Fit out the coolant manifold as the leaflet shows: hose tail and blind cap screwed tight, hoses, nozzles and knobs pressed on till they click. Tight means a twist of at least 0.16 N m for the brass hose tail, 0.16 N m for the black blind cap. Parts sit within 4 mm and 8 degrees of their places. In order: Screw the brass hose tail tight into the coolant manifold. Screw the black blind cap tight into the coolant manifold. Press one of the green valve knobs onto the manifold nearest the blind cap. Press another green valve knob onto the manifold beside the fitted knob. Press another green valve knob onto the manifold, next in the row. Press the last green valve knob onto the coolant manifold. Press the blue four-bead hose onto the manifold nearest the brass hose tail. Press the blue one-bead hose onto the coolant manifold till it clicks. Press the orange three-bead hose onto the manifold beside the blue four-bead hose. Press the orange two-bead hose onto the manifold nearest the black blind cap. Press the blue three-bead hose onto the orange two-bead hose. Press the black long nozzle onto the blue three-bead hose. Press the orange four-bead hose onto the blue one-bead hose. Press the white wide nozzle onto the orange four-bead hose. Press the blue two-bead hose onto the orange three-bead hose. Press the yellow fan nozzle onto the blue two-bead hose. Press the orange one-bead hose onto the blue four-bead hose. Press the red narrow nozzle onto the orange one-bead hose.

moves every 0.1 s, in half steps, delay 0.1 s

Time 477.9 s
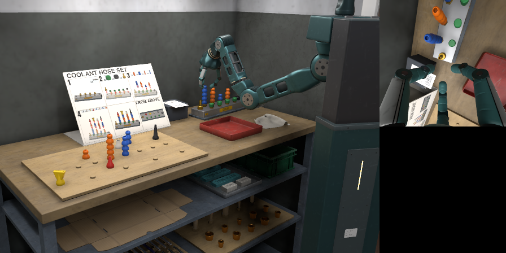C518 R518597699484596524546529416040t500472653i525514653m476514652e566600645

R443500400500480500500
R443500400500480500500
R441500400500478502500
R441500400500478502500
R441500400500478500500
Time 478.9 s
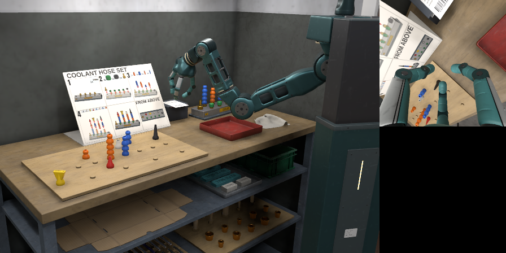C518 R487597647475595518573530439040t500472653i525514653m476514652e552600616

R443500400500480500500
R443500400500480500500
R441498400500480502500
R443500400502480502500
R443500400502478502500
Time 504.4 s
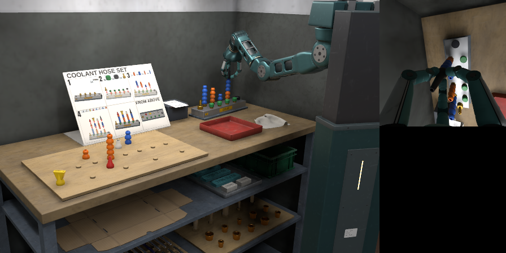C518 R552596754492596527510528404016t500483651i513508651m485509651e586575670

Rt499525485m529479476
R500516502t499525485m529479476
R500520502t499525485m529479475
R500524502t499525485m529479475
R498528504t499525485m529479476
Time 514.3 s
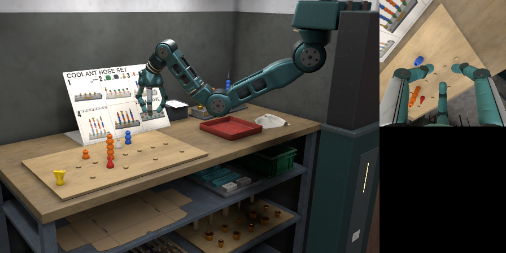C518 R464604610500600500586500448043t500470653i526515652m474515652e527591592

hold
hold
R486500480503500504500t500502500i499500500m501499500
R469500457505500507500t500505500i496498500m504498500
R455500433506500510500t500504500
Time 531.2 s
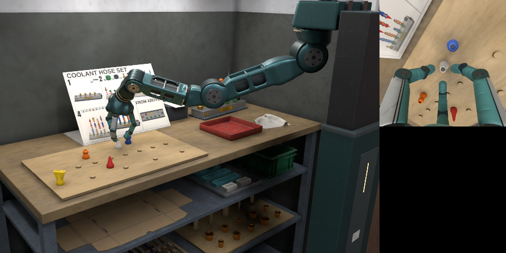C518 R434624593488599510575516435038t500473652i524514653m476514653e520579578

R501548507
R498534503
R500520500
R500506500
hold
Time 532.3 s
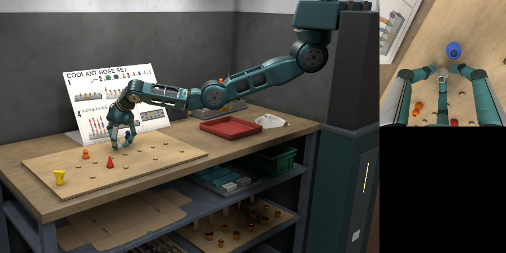C518 R434633594488599510575516435031t500476653i521512652m480512653e520581579

Rt500506500i496498500
Rt500506500i496498500m505497500
Rt500502499i498499499m502499499
Rt500512494i486492492m515491492
Rt500522487i473485482m527485481
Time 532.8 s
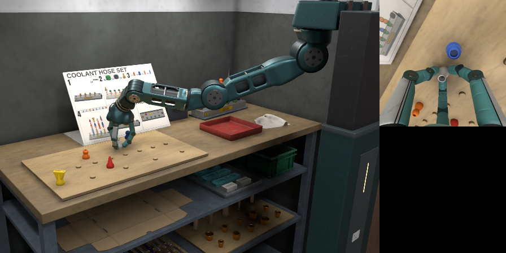C518 R434633594488599510575516435022t500482654i518511653m484509653e520581579

Rt500528482i466481474m534481472
Rt500526484i468481476m533481474
Rt500525485m532482475
Rt500524485
hold
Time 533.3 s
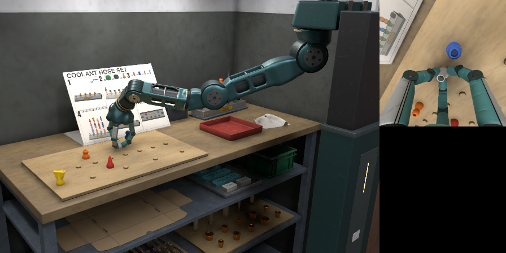C518 R434633594488599511575516435016t500485651i516509651m486508651e520581579

R502500501
R500490500
R500480500
R498472499
R500474500
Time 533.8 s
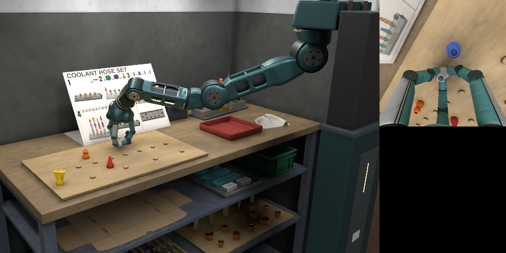C518 R434630595488599511575516435016t500485651i516509651m486508651e520581579

R500482500
hold
hold
hold
R500470500
R500436500t500524486i467482476m533483475
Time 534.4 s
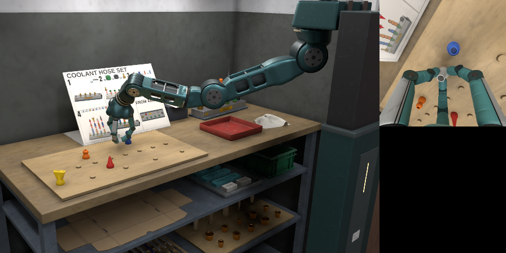C518 R434627594488599510575516435016t500485651i516509651m486508651e520580579

R500406500i467482476m533483475
R503394502i467483476m533483475
R506386510i467483476m533483475
R513388521i467483476m533483475
R528402541i467483476m533483475
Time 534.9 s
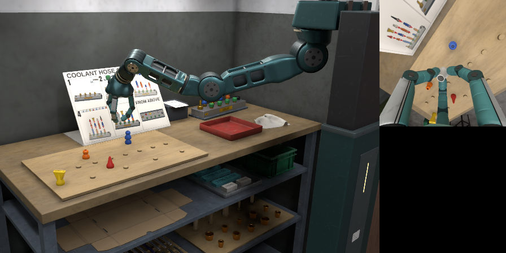C518 R435604595488599511575516435016t500485651i516509651m486508651e517573579

R543420559500504500500i467483476m533483474
R555448577500512500500i467483476m533483474
R563472588501520498500i467483476m533483474
R566490595501520498500i467483475m533483474
R568498596503518499500t500523486i467483475m533483474
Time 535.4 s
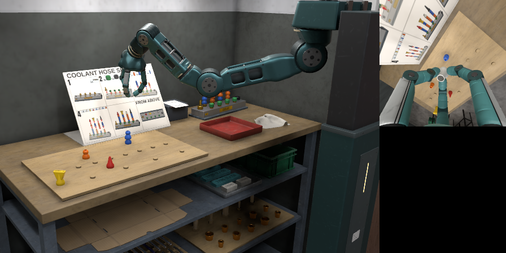C518 R446586611488599512569517430016t500485651i516509651m486508651e517573587

R568502596503516499500i467483475m533483474
R566502595503516499500i467483475m533483474
R568500596502514501500t500521488i469485478m531485477
R568500596500514500500t500516492i475488485m525488484
R566500595501514498500i475488485m525489484
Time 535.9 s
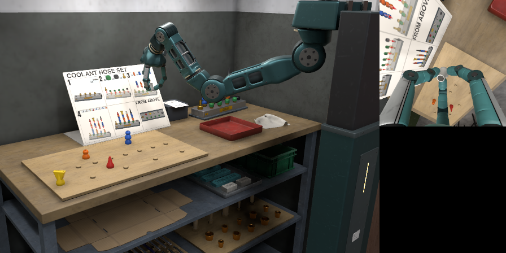C518 R463586636489598515559518421016t500485651i516509651m486508651e523581601

R567500593503516499500i475489485m525489484
R567500593502516501500i475489485m525489484
R566500595502514501500i475489485m525489484
R566500595503514499500i475489485m525489484
R568500596503516499500i475489485m525489484
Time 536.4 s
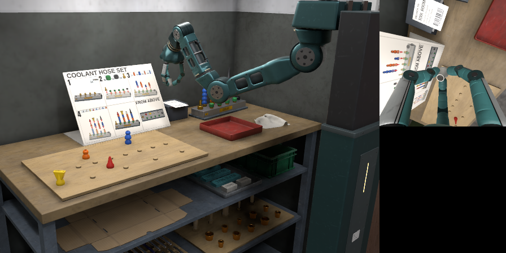C518 R481586660491598517548519414017t500484652i516509651m486508651e531585616

R566500595502516501500i475489485m525489484
R566500595502514501500i475489485m525489484
R567500593503514499500i475489485m525489484
R567500593503514499500i475489485m525489484
R566500595502516501500i475489485m525489484
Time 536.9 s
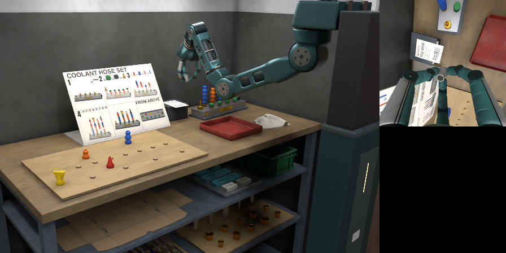C518 R498586685493598520536521409017t500484652i516509651m486508651e540584630

R566500595502516501500i475489485m525489484
R567500593502514501500i475489485m525489484
R567498593502514501500t500518490i474488483m527488482
R569500594503514502500t500517491i475489485m525489484
R566500595503516502500t500518490i474488483m527488482
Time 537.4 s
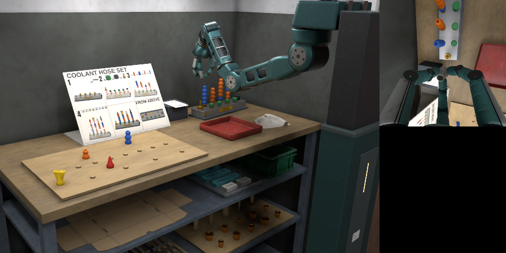C518 R516586709496598521523521405017t500484652i516509651m486508651e551580643

R566500595502516501500t500521488i471486480m529487479
R566498595503514499500t500523486i468485477m532485476
R565500589504514500500t500524485i467484475m533484474
R559504583503514502500i467484476m533484475
R547512568503510502500i467484476m533484475
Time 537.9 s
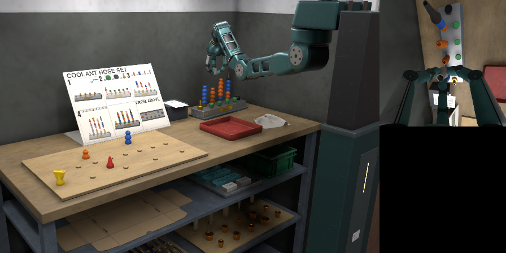C518 R533587734498597523510523403016t500485651i516509651m486508651e561570654

R534518546i467484476m533484475
R517514523t500523486i467484475m533484474
Ri467484475m533484474
Ri467484475m533484474
R498500499i467484475m533484474
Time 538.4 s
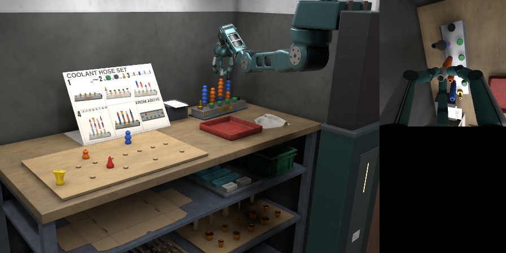C518 R541589745498597524506524403016t500485651i516509651m486508651e566564658

Rt500518490i472488482m528488481
Rt500516492i475489485m525490484
Ri475489485m525490484
Ri475489485m526490484
R500502500i475490485m525490484
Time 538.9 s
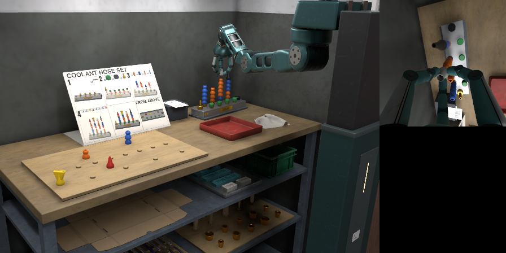C518 R541589745498597524506524403017t500484652i516509651m486508651e566564658

R501516498503500502500i475490485m525490484
R502530497507500504500i475490485m525490484
R501532498i475490485m525490484
R500522500503500502500i475490485m525490484
R499518502i475490485m525490484
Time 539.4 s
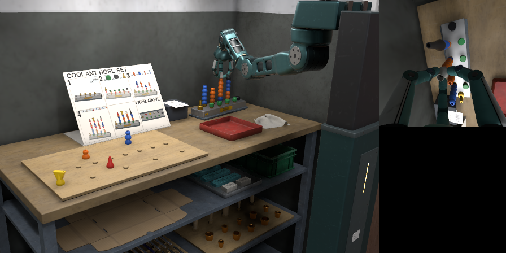C518 R541594744497596527506527404017t500484652i516509651m486508651e567571656

R500518500i475490485m525490484
R500516500t500520489i472488482m528488481
Rt500522487i469486479m531486478
Rt500525485i467484476m533485475
Ri467484476m533485475
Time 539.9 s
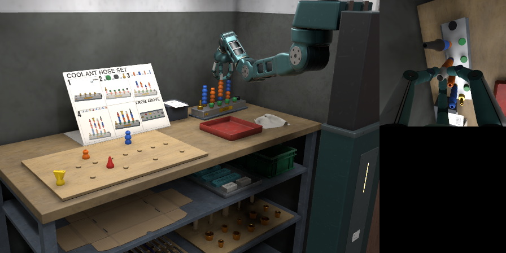C518 R541596744496596529505529404017t500484652i516509651m486508651e567573655

Ri467484476m533485475
R499516502i467484476m533485475
R499522502i467484476m533485475
R499526502i467484476m533485475
R500528504i467484476m533485475
R500530504i467485476m533485475
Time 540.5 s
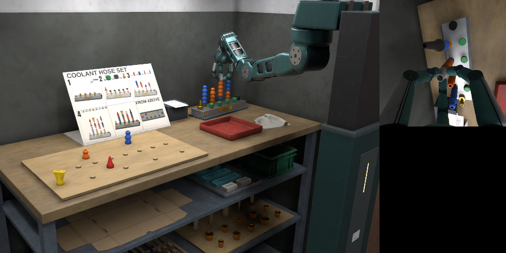C518 R541596744496595529505530405016t500484651i516509651m486508651e567573655

R500532504i467485476m533485475
Rt500524486i467485477m533485476
R498528503i467485477m533485475
Ri467485477m533485475
Ri467485477m533485475
R500526504i467485477m533485475
R499518502i467485477m533485475
R499510502i467485477m533485475
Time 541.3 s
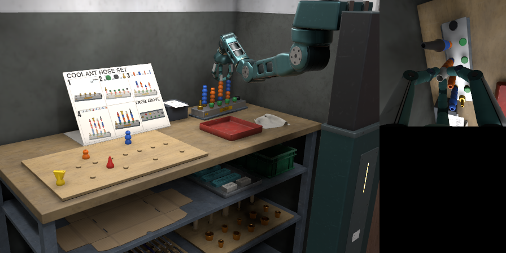C518 R541597744496595530505530405016t500485651i516509650m486508651e567573655

R499508502i467485477m534485475
Ri467485477m534485475
Ri467485477m534485475
Ri467485477m534485475
Rt500518490i474488484m527488483
Rt500506497i490496496m510496495
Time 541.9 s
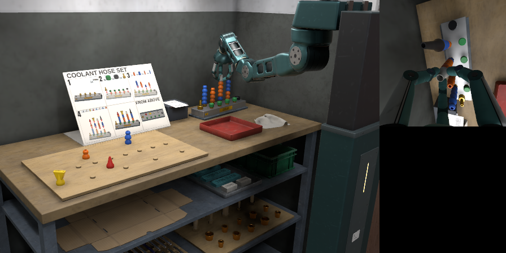C518 R541597744496596528505529404016t500485651i516509651m486508651e567573655

Rt500499500i500500501m499500500
Rt500499500i501500500
Rt500498500i501501500m499501500
Rt500498500i501501500m499501500
Rt500493500i505503500m495503500
Rt500488500i510506500m490506500
Rt500487500
